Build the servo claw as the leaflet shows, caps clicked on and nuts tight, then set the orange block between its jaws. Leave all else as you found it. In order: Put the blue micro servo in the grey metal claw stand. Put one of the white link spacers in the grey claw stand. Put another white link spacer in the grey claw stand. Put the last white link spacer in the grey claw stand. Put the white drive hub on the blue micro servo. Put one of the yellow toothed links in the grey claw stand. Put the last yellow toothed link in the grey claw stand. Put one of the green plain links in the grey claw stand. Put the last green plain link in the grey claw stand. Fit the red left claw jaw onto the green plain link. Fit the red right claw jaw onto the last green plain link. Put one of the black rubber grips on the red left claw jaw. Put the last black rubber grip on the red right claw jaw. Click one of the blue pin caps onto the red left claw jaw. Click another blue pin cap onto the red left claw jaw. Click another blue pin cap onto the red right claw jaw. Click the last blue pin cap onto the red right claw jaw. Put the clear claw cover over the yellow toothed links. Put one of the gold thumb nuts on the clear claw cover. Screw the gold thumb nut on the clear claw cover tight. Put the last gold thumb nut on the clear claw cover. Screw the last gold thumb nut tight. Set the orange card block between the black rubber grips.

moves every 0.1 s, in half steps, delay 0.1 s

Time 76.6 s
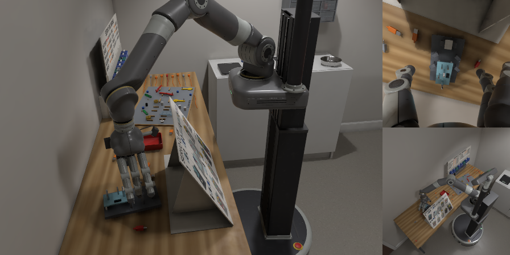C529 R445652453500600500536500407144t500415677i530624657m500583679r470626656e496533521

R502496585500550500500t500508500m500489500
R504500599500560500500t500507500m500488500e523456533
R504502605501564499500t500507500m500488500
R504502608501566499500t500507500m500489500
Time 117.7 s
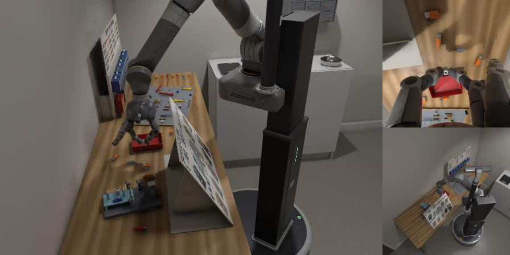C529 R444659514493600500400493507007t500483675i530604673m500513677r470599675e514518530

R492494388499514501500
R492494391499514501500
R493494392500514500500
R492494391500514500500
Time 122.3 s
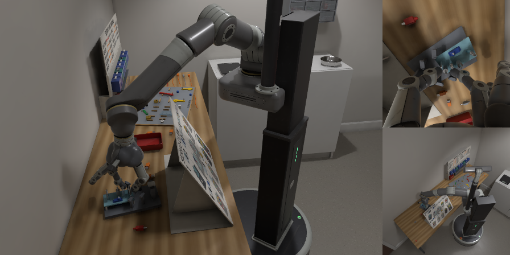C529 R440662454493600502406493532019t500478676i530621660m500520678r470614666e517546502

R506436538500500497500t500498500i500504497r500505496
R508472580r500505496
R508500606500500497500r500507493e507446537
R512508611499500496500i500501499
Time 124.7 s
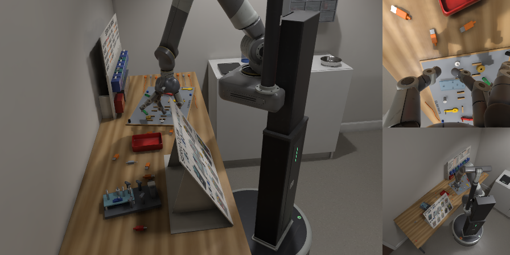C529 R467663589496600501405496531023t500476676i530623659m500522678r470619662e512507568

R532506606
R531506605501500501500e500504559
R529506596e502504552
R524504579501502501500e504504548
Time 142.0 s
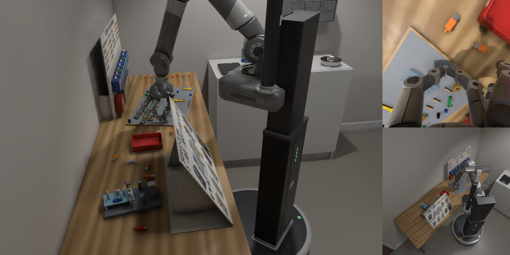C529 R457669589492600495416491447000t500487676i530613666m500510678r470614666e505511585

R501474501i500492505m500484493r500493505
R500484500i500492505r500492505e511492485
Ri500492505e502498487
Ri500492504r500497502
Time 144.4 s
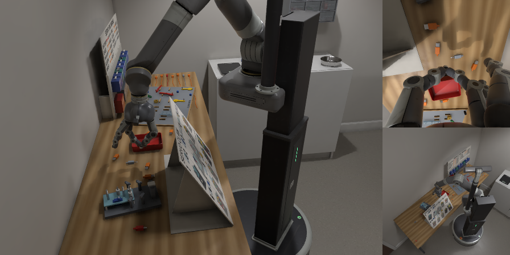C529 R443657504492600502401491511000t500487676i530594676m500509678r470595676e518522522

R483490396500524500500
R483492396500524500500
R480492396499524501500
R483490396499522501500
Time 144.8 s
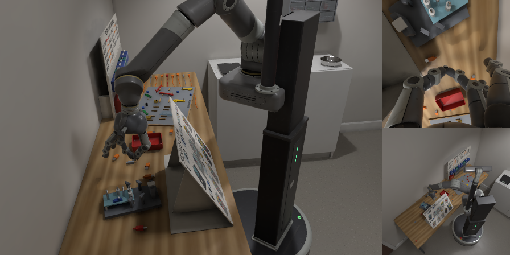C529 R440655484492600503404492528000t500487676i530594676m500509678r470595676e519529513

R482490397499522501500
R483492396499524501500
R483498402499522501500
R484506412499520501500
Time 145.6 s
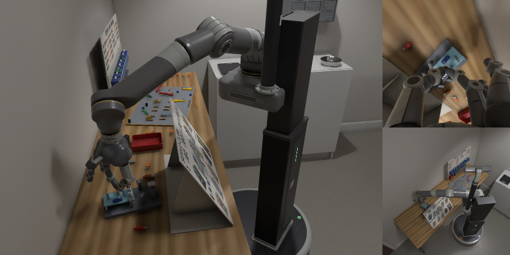C529 R433659446493600505417491555000t500487676i530594676m500509678r470595676e514560498

R500512500
R499508501
hold
hold
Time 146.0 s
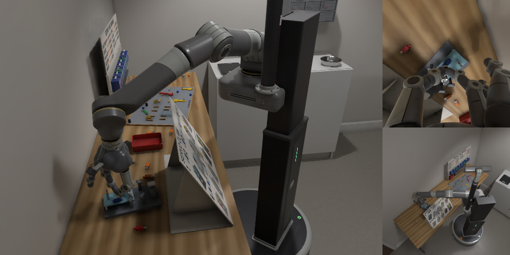C529 R433662446493600505417491555000t500487676i530594676m500509678r470595676e513561498

R500500500
hold
hold
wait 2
R501502501500502500500
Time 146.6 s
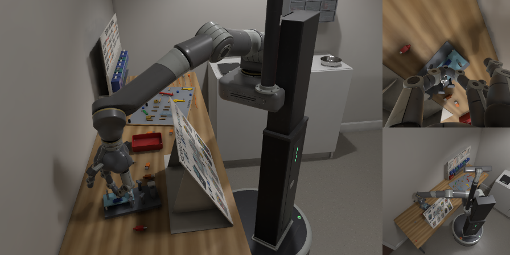C529 R433662446493600505417491555000t500487676i530594676m500509678r470595676e513561498

R501506501
R501508501
R500508500
R500506500
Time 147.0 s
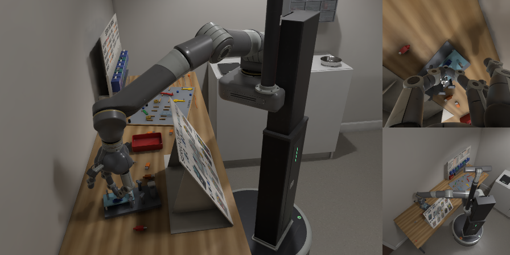C529 R433663446493600505417491556000t500487676i530594676m500509678r470595676e513561498

R501506501
R501508501
R500508500
hold
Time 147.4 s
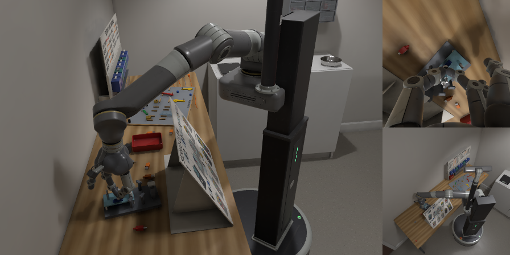C529 R433664446492600505417491556000t500487676i530594676m500509678r470595676e513562497

hold
R501506501
R501504501
R500502500
hold
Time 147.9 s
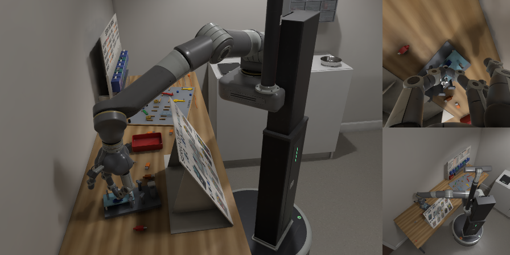C529 R433664446492600505417491556000t500487676i530594676m500509678r470595676e513562497

hold
Rt500505498m500493497
Rt500501500m500499500
Rt500498500m500501500
Rt500497500m500502500
Rt500496500m500503500
Rt500496500m500504500
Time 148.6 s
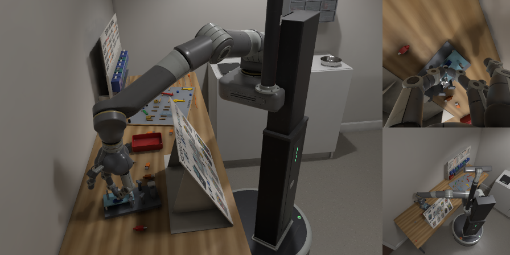C529 R433664446493600505417491556003t500485676i530594676m500512678r470595676e513562497

Rt500496500
Rt500496500m500503500
Rt500498500m500501500
Rt500501500i500511494m500501500r500511494
R501490501i500520489r500517491
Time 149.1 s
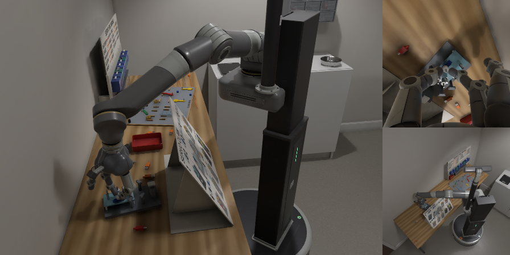C529 R433664446493600505417491556012t500480676i530595676m500515678r470595676e513562497

R501474501r500517490
R501456510t500499500i500514491m500502500r500516490e513474502
R506444527500504500500t500498500i500512491r500513490
R512454554500506500500i500510492r500510492
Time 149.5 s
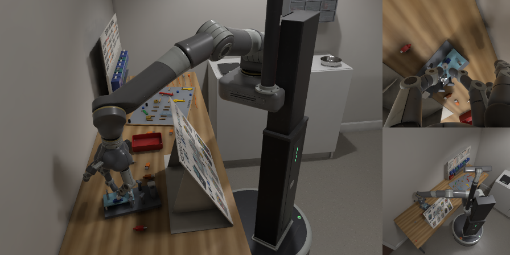C529 R433659447493600505417491556011t500482676i530614665m500516679r470614665e514558498

R518478584500510500500
R520500604500514500500i500503497r500503497
R521506608501514499500r500505496
R523504607501512499500i500501499
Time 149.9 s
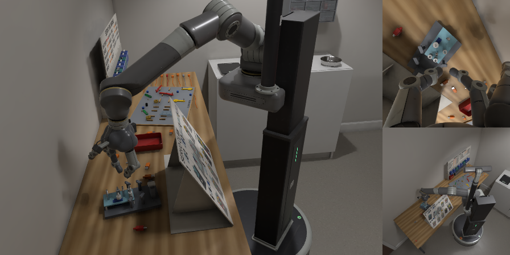C529 R437654467493600505423491563014t500480676i530623658m500518679r470620661e521539504

R521504608501512499500
R521504608501514499500e512458527
R521506608501514499500e509462527
R520506607501514499500e504464531
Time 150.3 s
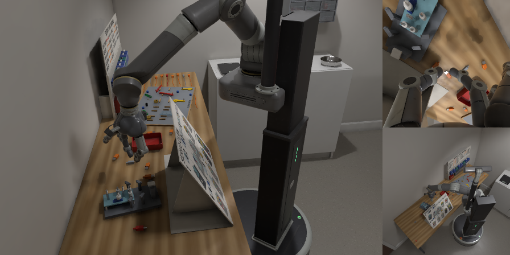C529 R441655488493600505428492569014t500480676i530624657m500518679r470623658e523530509

R520504610501514499500e500466533
R521504608501514499500
R523506607503514500500
R521506608503514500500
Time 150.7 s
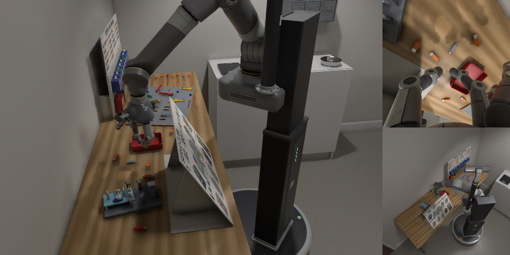C529 R446656512495600506436492577014t500480676i530624657m500518679r470623658e523522517

R520504607500512500500
R521504608500512500500
R521506608501514499500
R521506606501514499500
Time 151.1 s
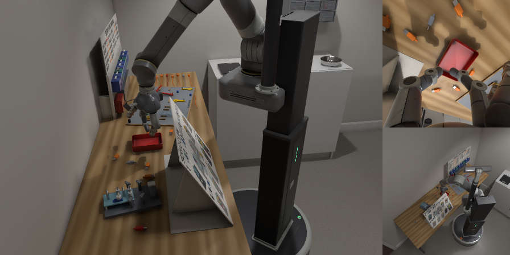C529 R450657536495600507444491582014t500480676i530624657m500518679r470623658e521516526

R520506607501514499500
R521504608500514500500e481490542
R521504608500514500500
R521504608501512499500
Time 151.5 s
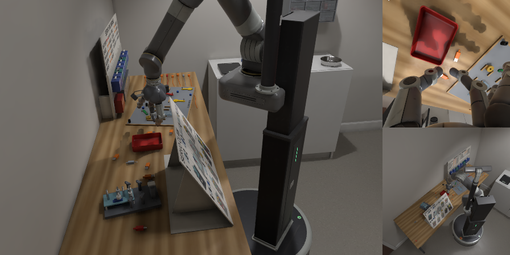C529 R455659560496600507453492588014t500480676i530624657m500518679r470623658e517513536

R521506608503512500500
R521506608501514501500
R521504608500514500500
R521506608500514500500
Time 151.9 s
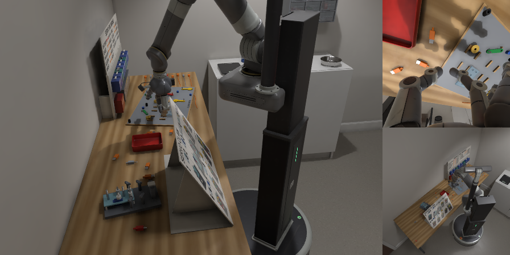C529 R459660584496600508462491592014t500480676i530624657m500518679r470623658e512511548

R520506607500514500500
R523504607501514499500
R523504607503512500500
R521506608501512501500
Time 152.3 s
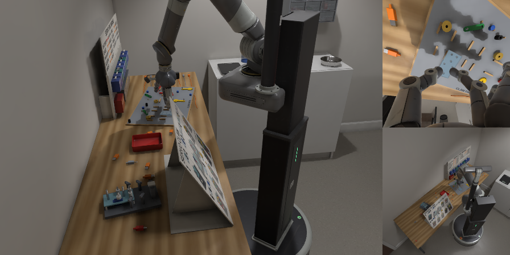C529 R464661608498600508472492596014t500480676i530624657m500518679r470623658e506512562

R521506608500514500500e475516558
R521504608500514500500
R520504607503514500500
R521506608503514500500
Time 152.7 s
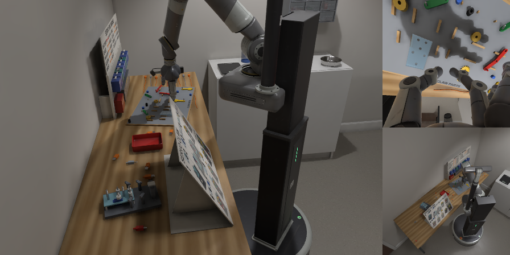C529 R468662632499600508482492598014t500480676i530624657m500518679r470623658e501515576

R521506608500512500500
R521504608500514500500
R521504608501514501500
R521506606501512501500
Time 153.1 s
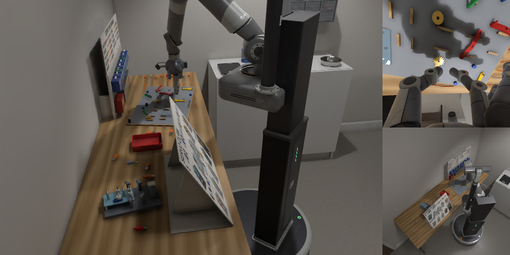C529 R473664656500600508493492599014t500480676i530624657m500518679r470623658e497520591

R521506603501512501500
R517504593503512500500e488534549
R514502574503510500500e489530538
R511502553500506500500
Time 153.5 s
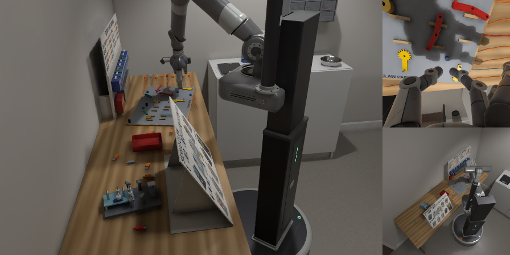C529 R477665679500600508502492600014t500480676i530624657m500518679r470623658e494527604

R507502534500504500500
R503502521
R501498513503502500500
R501500504
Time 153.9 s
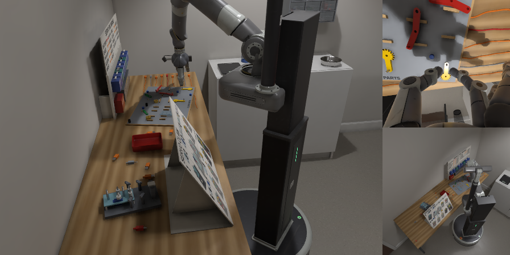C529 R479665688501600508505492600014t500480676i530624657m500518679r470623658e494531610

R501500501
R501500501
hold
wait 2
R500512500
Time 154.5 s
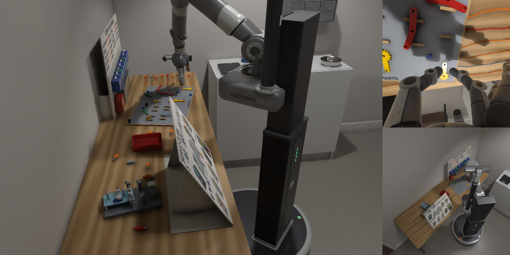C529 R479665689501600509506491599014t500480676i530624657m500518679r470623658e494531610

R500524500
R501532501499502501500
R500532503
R501526501
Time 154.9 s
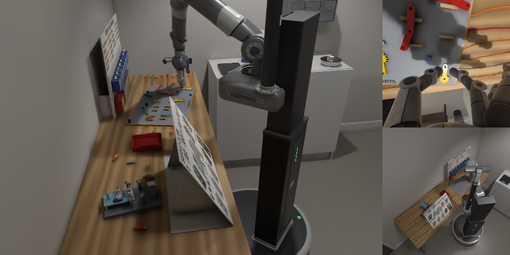C529 R479670689501600508507492599014t500480676i530624657m500518679r470623658e493533612

R499518499
hold
R500502500
hold
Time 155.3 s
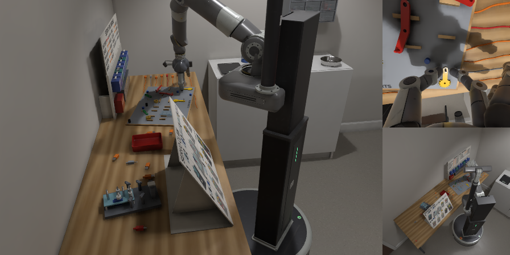C529 R479674689500600508507492599014t500480675i530624657m500518679r470623658e492536614

Rt500504500m500494499r500501499
hold
Rm500494500
Rt500504500m500495500r500502498
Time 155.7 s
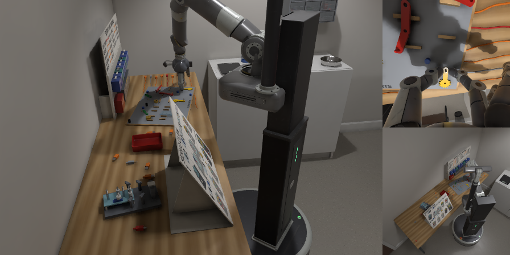C529 R479674689500600508507492599006t500483675i530624657m500513678r470623659e492536614

Rt500504500m500495500
Rm500495500
R501498501t500501499i500499501m500496498r500502498
R501492501t500504498i500496504m500491495r500499500
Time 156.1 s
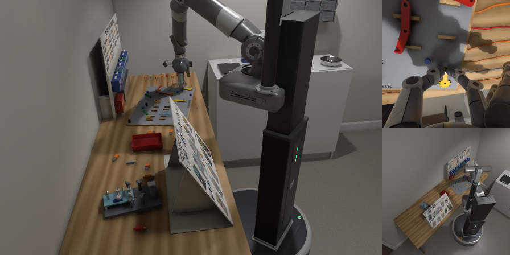C529 R479674689500600508507492599002t500485676i530624657m500510679r470622659e492536614

R500482500t500508496i500493506m500486492r500495504
R500474500i500492506m500487494r500493506
R500472500t500509497i500492506r500494505
R500472500i500492506r500495503
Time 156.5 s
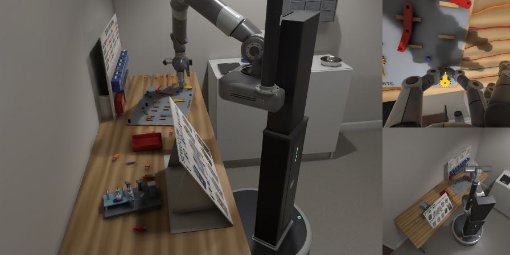C529 R479670689500600508507492599000t500485675i530617663m500508677r470614666e493533612

R500478500i500492505r500495503
Ri500492505m500487494
Ri500492505r500502499
Ri500492505
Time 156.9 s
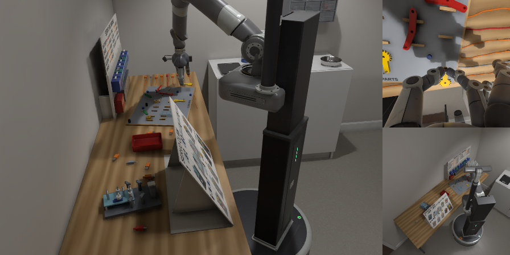C529 R479666689500600508507492599000t500486675i530608669m500509677r470603673e494531611

Ri500492505
R499498490500496500500i500492504
R495496474500492500500
R492496453500486500500
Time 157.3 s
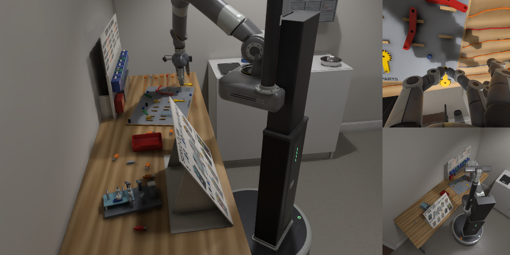C529 R479666688500600508506492599000t500486675i530599674m500509677r470607671e494531611

R487496430500478500500i500497501
R487496412499472499500
R483494399499468499500
R483494393497466500500
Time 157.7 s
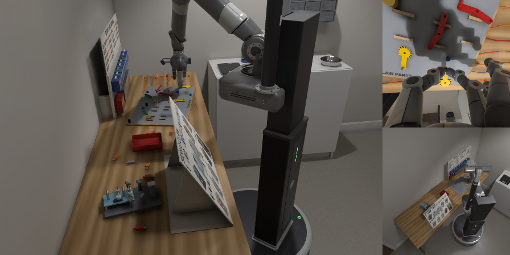C529 R476665671499600508487492599000t500486675i530595676m500509677r470608671e498522601

R485494392497466500500e518466446
R483494393499466499500e516472444
R480496393499466499500e519474450
R483496393496466498500e519476453
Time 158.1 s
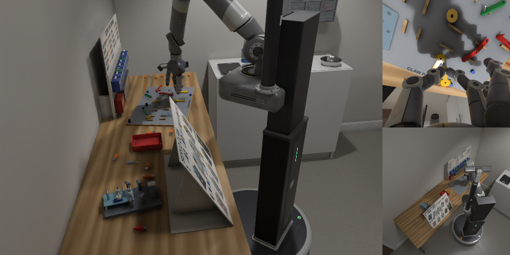C529 R472664647497600507461492592000t500486675i530594676m500509677r470608671e502514589

R483494393496468498500e519478453
R483494393499468499500
R482494395499466499500
R482496392497466497500
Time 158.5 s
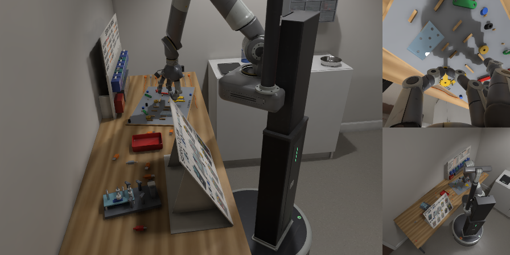C529 R469663626496600505442494581000t500486675i530594676m500509677r470608671e506511580

R483496393497466497500
R482494395497466500500
R483494393497466500500
R483494393499466499500
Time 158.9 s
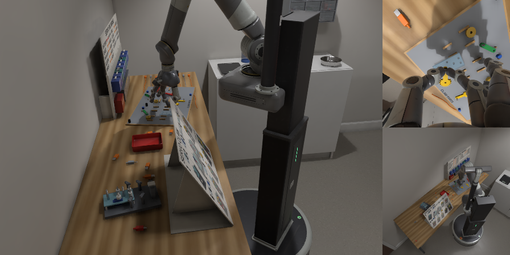C529 R465661599496600503420495560000t500486675i530594676m500509677r470608671e511507568

R483494393499468499500
R482496392499466499500
R482496395499466499500
R483494393499466499500e509504454
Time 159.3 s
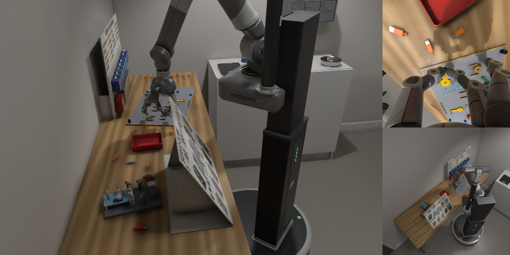C529 R461660575497600502407496537000t500486675i530594676m500509677r470608671e514507558

R483494393499466499500e509506454
R483494393499466499500
R482494392499466499500
R483494393500466500500
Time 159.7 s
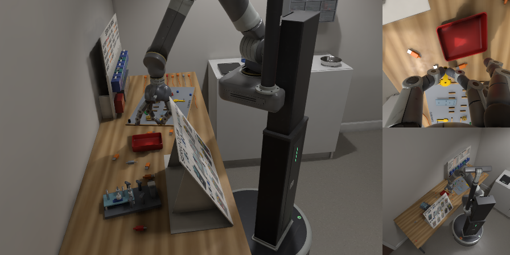C529 R458659554498600501401498515000t500486675i530594676m500509677r470608671e515508550

R485494392500464500500t500509496m500488495
R483494393500464500500
R483494393500466500500
R485494392497466500500
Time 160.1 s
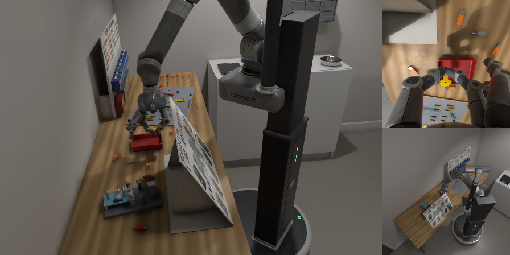C529 R454658527498600501401498484000t500486675i530594676m500509678r470608671e516512539

R485494392499464501500
R484494395499464501500e499524457
R486494393499464501500e498526456
R486492390500464503500e494528462
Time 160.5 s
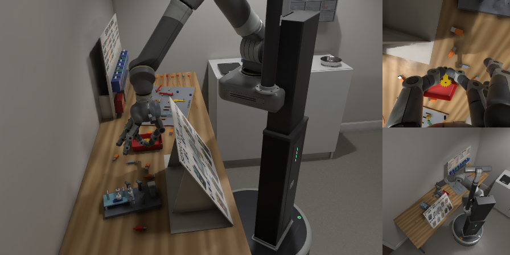C529 R451657506498600500408498461000t500486675i530594676m500509678r470608671e515516533

R486492393500464503500e493530463
R487492395500462503500
R489492393498460504500
R489492393498460504500
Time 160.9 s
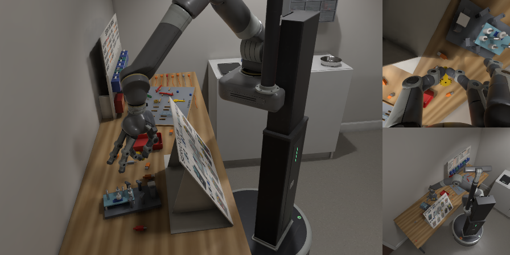C529 R447655479496600500426497433000t500486675i530594676m500509678r470608671e513525522

R489490393498462504500
R490490395497462506500
R490492398497462506500
R492498412496466504500
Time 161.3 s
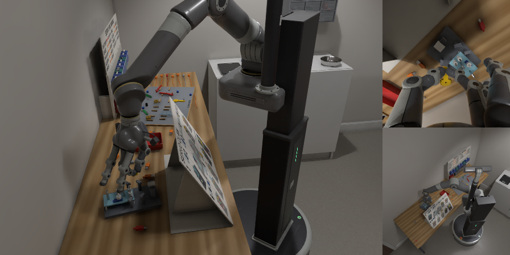C529 R445653458494600498446495416000t500486675i530594676m500509678r470608671e512532516

R493510433496474504500
R495520459497484503500
R499522482
R499518496
